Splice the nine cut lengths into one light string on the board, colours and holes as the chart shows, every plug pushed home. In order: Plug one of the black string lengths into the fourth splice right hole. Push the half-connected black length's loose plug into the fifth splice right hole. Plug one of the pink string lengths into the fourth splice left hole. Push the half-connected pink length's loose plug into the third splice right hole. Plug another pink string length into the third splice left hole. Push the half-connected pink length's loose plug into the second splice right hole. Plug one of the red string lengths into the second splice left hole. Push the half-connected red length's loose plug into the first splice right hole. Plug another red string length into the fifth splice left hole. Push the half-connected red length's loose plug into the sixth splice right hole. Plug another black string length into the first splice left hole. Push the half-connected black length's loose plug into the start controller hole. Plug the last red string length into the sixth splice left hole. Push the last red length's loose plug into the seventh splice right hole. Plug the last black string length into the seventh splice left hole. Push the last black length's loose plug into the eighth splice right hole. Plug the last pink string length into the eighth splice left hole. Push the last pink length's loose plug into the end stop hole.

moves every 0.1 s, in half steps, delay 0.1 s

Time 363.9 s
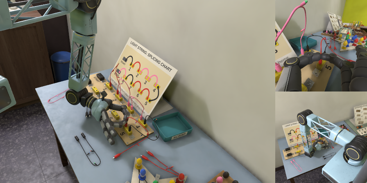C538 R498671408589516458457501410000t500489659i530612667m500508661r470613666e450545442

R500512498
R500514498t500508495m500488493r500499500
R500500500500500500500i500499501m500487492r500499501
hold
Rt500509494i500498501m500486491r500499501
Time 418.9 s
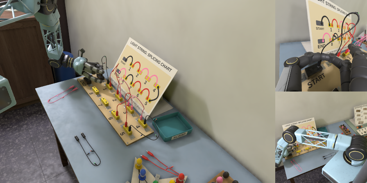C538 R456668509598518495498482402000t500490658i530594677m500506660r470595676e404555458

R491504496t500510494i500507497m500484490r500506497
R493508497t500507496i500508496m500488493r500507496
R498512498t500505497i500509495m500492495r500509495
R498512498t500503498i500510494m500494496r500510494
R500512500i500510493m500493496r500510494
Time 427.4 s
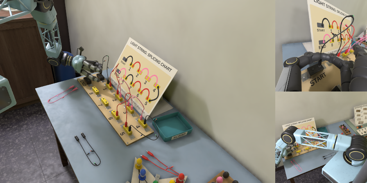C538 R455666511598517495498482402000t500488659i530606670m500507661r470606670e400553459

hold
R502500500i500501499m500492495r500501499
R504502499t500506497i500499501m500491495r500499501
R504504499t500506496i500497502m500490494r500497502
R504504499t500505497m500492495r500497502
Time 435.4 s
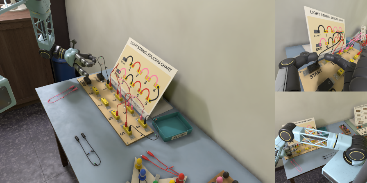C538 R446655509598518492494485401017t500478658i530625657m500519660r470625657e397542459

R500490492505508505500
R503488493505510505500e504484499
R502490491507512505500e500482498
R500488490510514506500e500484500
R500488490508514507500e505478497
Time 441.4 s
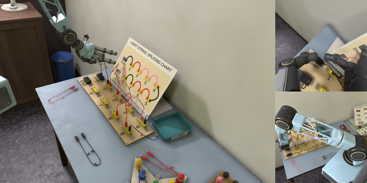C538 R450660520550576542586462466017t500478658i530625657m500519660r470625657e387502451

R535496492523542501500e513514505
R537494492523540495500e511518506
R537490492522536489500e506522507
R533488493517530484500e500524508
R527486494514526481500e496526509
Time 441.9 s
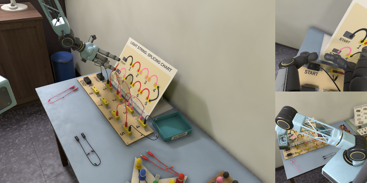C538 R460658518566566536566472430017t500478658i530625657m500519660r470625657e391505453

R523486495512524479500e494530510
R517486494510520479500e492532510
R511488494510518479500e490530508
R507486494508516480500e488530509
R503490493506516480500e488532509
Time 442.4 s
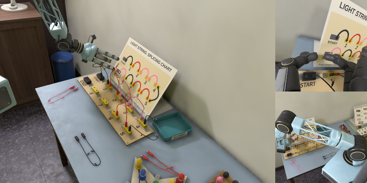C538 R465653516583549527545469416017t500478658i530625657m500519660r470625657e390512455

R496490493508516482500e490532508
R492494491509516484500e491534508
R490496494507514484500e487534507
R487498495507514486500e487534507
R480500494508514488500e487534507
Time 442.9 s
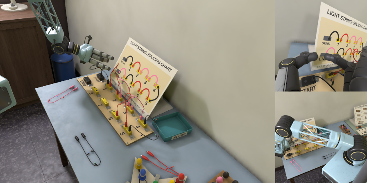C538 R464651514592534517528470409017t500478658i530625657m500519660r470625657e388520457

R476502495508514488500e487532505
R474504495506512489500e487538507
R474506495506512490500e487534505
R472508496509512492500e489534504
R472508496509510492500e493532504
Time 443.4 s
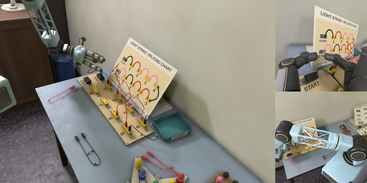C538 R457652512597524506512475404017t500478658i530625657m500519660r470625657e384531459

R475508497507508494500
R476510495505508495500
R477508497505508495500
R479508496505508497500
R481508498505506497500
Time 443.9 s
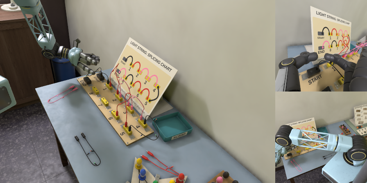C538 R451654511598519500504479402017t500478658i530625657m500519660r470625657e382536459

R483506496503506497500
R485506495503504497500e500512500
R487504497502504498500
R491504498502504500500
R492502500
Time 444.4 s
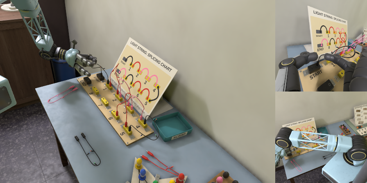C538 R446656510598517496499482402017t500478658i530625657m500519660r470625657e380541459

R496502499502502498500
R498500498
R500500498500500500500
hold
hold
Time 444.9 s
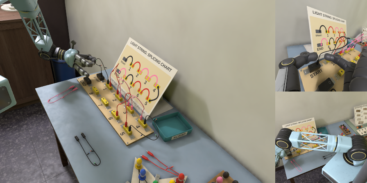C538 R445656510598517495498483401017t500478658i530625657m500519660r470625657e380542459

hold
hold
hold
hold
hold
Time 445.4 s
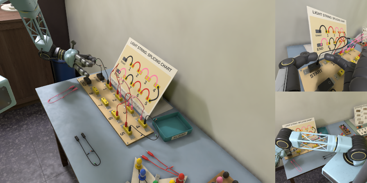C538 R445656510598517495498483401017t500478658i530625657m500519660r470625657e380542459

hold
R509478486501502512500
R518456471501504524500t500503498i500499501m500496498r500498502
R523442464502504530500t500502500i500500499m500499500r500501500e581374485
R525444462503506532500t500502499i500499500m500497499r500500501e599376475
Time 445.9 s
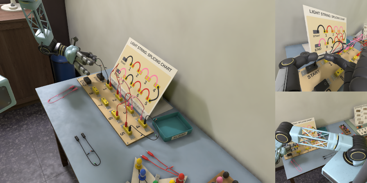C538 R448650506596528494499483401015t500479658i530625657m500518659r470624657e384531459

R527440464503506534500t500505498i500497503m500493497r500495504e591374464
R525438462501506535500t500499500i500503497m500500501r500499500
R527436455502508536500t500503499i500503497m500496499r500498501
R534438448503510540500t500499501i500504496m500503502r500504497
R542440440501510541500i500502498
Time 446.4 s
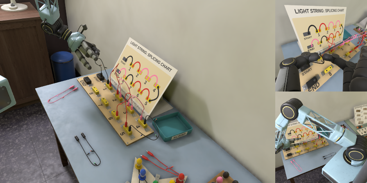C538 R454635495582556491499486401009t500482657i530623659m500514659r470622659e406498448

R548450428500508539500
R550466420500508537500
R556482410499508533500
R559492405500508529500
R559498403500508527500
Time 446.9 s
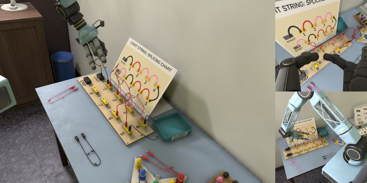C538 R466626473559579487496486401011t500481657i530624657m500516660r470625657e429472426

R559498403498506527500
R559498405498506527500
R561498405499508525500
R558498408499508525500
R554498411499506525500
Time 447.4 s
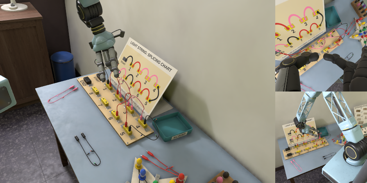C538 R482626447539591483494485401011t500481657i530624657m500516660r470625657e447462405

R551500415499506523500
R550500418499506523500
R548500420499506523500
R550500420496506521500
R550500420496506521500
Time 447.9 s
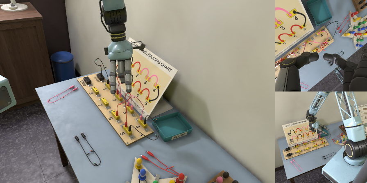C538 R495625425518597481492482402011t500481657i530624657m500516660r470625657e463459382

R550500420498506521500
R551502415499506523500
R551508413499506523500
R553516415496506521500
R548532420497504517500
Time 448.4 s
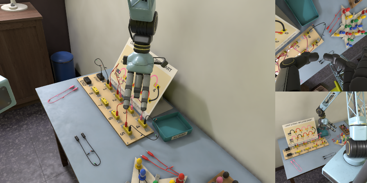C538 R508626402497598479491479403011t500481657i530624657m500516660r470625657e478464358

R540550430499504513500
R534570440498502509500
R532584448499502504500
R529590453498502502500
R527592453498500502500e540568496
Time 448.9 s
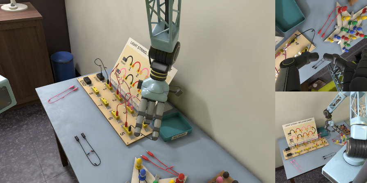C538 R518644385487597478490477403011t500481657i530624657m500516660r470625657e492478346

R523592456e536568498
R523590462500500500500e534568497
R518586470e531568502
R512580479e526564505
R506550489e514538507
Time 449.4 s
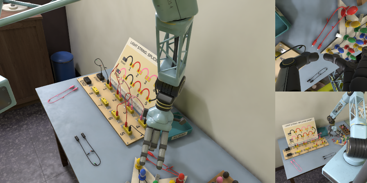C538 R524668374485596477491476403011t500481657i530624657m500516660r470625657e502498344

R502516498e503512505
Re499498504
R498500500500500500500
R500500500
hold
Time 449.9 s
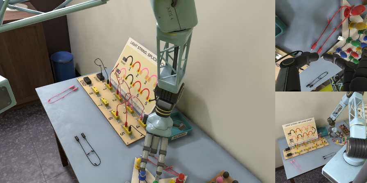C538 R524673374485596477491476403011t500481657i530624657m500516660r470625657e504504345

hold
hold
R520522500
R538542498500502500500
R536550498
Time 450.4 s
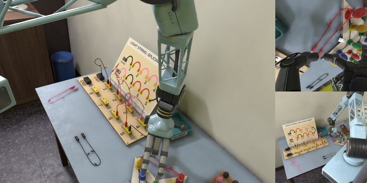C538 R527676373485596477490476403011t500481657i530624657m500516660r470625657e505506344

R522546499
R508540500
R502530502
R500516500
hold
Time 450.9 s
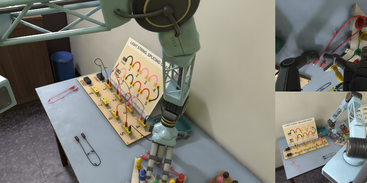C538 R531686374485596478490476403010t500483657i530624657m500516660r470625657e508518344

R500506498
Rt500498502
Rt500500502m500499500
Rt500504501m500495500
R502504498
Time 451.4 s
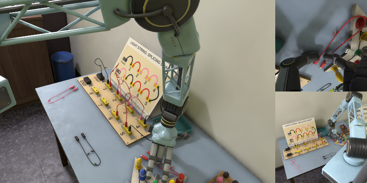C538 R531686374485597479490477403010t500483657i530624657m500516660r470625657e508517344

R503504497t500504501m500495500
R502502498t500504501m500495500
Rm500495500
Rt500504500m500495500
Rt500504500m500495500
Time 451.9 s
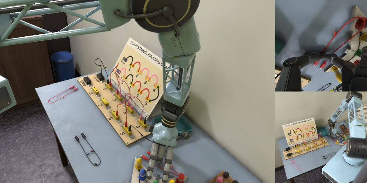C538 R532686374485597478490477403000t500488658i530624657m500509660r470625657e508518344

Rt500505500m500495500
Rt500505500m500495500
R500500498t500505499m500495499
R500492498t500501499m500497498e497490505
R500478498t500508494i500497503m500486491r500498502e495478503
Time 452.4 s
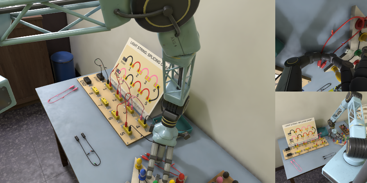C538 R532686374485596478490476403000t500490660i530624657m500508663r470625657e508518344

R500460498t500514490i500493506m500476483r500494505e491464496
R498446498t500518487i500493506m500470477r500491508e488454490
R498434500i500492506m500471478r500492507e485446487
R500432502i500492506r500492506e484448485
R500456500i500492506r500492506e490468490
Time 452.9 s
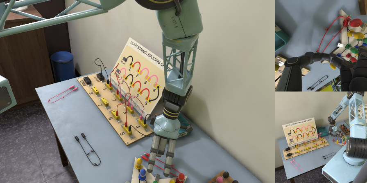C538 R532672373485596478490476403000t500491658i530616664m500507661r470617664e505507343

R500486498i500492505r500494505
Ri500492505
Ri500492505r500499500
Ri500492505r500497501
Ri500492504r500495503
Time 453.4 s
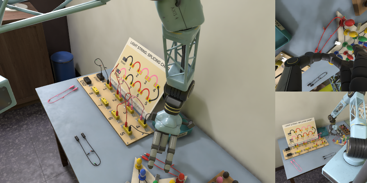C538 R532669373485596478490476403000t500491658i530604672m500507661r470608670e504503342

Rr500493504
Rr500493504
Ri500496501r500496502
Ri500497501r500497501
Rr500498501
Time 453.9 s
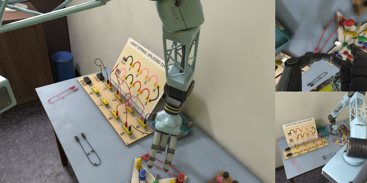C538 R532669373485596478490476403000t500491658i530596676m500507661r470600675e504503342

Rr500497501
Rr500497501
hold
Rr500498501
hold
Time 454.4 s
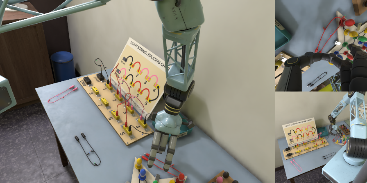C538 R532669373485596478490476403000t500491658i530595676m500507661r470595676e504503342

hold
hold
hold
hold
hold
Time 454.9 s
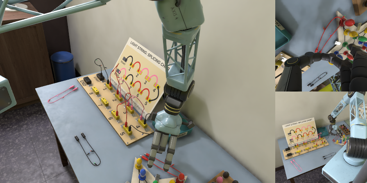C538 R532669373485596478490476403000t500491658i530595676m500507661r470594677e504503342

hold
hold
hold
hold
hold
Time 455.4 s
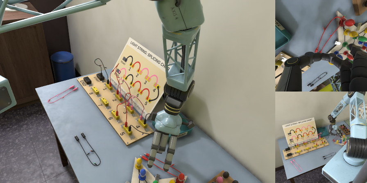C538 R532669373485596478490476403000t500491658i530595676m500507661r470594677e504503342

hold
hold
hold
hold
hold
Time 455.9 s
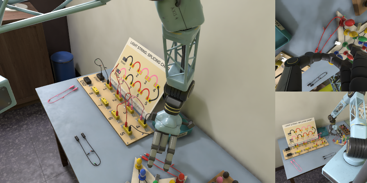C538 R532669373485596478490476403000t500491658i530595676m500507661r470594677e504503342

hold
hold
hold
hold
hold
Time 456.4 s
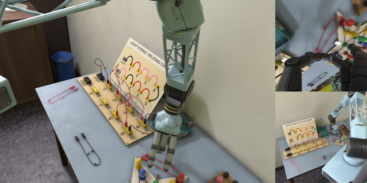C538 R532669373485596478490476403000t500491658i530595676m500507661r470594677e504503342

hold
hold
hold
hold
hold
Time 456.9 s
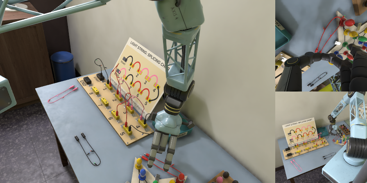C538 R532669373485596478490476403000t500491658i530595676m500507661r470594677e504503342

hold
hold
hold
hold
hold
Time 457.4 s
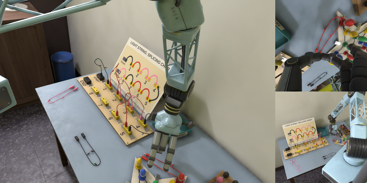C538 R532669373485596478490476403000t500491658i530595676m500507661r470594677e504503342

hold
hold
hold
hold
hold
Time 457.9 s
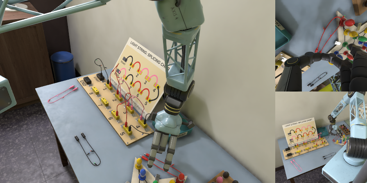C538 R532669373485596478490476403000t500491658i530595676m500507661r470594677e504503342

hold
hold
hold
hold
hold
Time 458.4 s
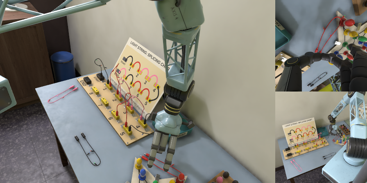C538 R532669373485596478490476403000t500491658i530595676m500507661r470594677e504503342

hold
hold
hold
hold
hold
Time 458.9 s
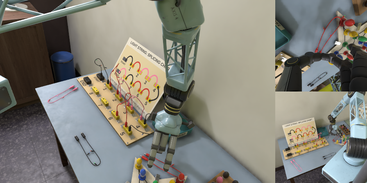C538 R532669373485596478490476403000t500491658i530595676m500507661r470594677e504503342

hold
hold
hold
hold
hold
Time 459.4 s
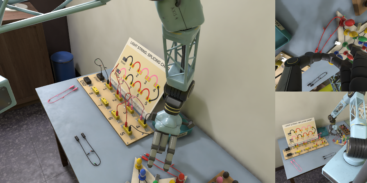C538 R532669373485596478490476403000t500491658i530595676m500507661r470594677e504503342

hold
hold
hold
hold
hold
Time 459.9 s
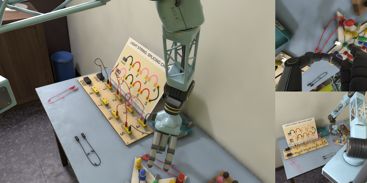C538 R532669373485596478490476403000t500491658i530595676m500507661r470594677e504503342

hold
hold
hold
hold
hold
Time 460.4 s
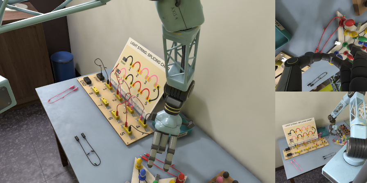C538 R532669373485596478490476403000t500491658i530595676m500507661r470594677e504503342

hold
hold
hold
hold
hold
